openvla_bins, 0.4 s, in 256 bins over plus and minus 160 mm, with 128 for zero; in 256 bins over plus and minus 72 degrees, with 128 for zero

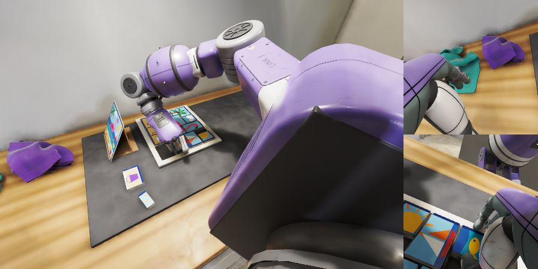R -65 40 546, 24 67 71, 50 54 -68, 24, tips 16 20 106, 16 74 108, 7 44 64, -11 42 57. L -305 73 221, 0 77 64, 87 31 -38, 96, tips 15 12 123, 21 -106 124, 4 -106 125, -13 -107 122. Base. Head -61 40. Camera 404, 0 -77 -64

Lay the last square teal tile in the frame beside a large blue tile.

128 128 128 128 128 128 74 128 123 129 127 133 129 128 128 128 128 128 128 128 128 128 128 128 128 255 128 128 128 128 128 128 128 128 128 128 128 128 128 128 128 128 128
